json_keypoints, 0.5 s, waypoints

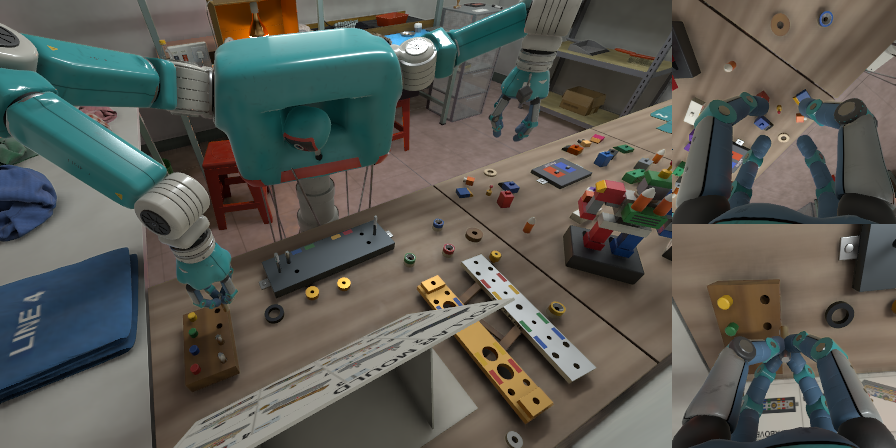R 431 -276 106, 0 0 -100, 66 75 -1, 5, tips 0 -8 123, 9 0 123, 0 11 123, -9 0 123. L 307 379 257, -1 0 -100, 0 -100 0, 40, tips 0 26 123, 27 0 123, 0 -27 123, -27 0 123. Base. Camera 803 -151 576, -71 19 -68, 29 96 -3
{"right": {"points": [431.9, -275.5, 226.1, 423.2, -285.3, 106.2, 439.4, -266.7, 106.1], "thumb": [0.0, -7.6, 122.5], "index": [8.6, 0.0, 123.2], "middle": [0.0, 10.5, 122.9], "ring": [-9.2, 0.0, 123.1]}, "left": {"points": [308.1, 378.4, 377.4, 307.1, 348.8, 257.4, 307.1, 408.5, 257.5], "thumb": [0.0, 26.3, 122.9], "index": [26.8, 0.0, 123.3], "middle": [0.0, -26.8, 123.3], "ring": [-26.8, 0.0, 123.3]}, "base": [0.0, 0.0, 0.000]}

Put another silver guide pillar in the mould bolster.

{"right": {"points": [363.2, -144.9, 225.1, 354.9, -151.9, 105.2, 368.4, -137.1, 105.1], "thumb": [0.0, 2.1, 116.6], "index": [-8.1, 0.0, 112.9], "middle": [0.0, -5.4, 113.5], "ring": [7.4, 0.0, 112.9]}, "left": {"points": [308.3, 378.8, 377.2, 307.4, 349.2, 257.1, 307.4, 408.9, 257.2], "thumb": [0.0, 26.9, 123.6], "index": [27.0, 0.0, 123.6], "middle": [0.0, -27.0, 123.6], "ring": [-27.0, 0.0, 123.6]}}
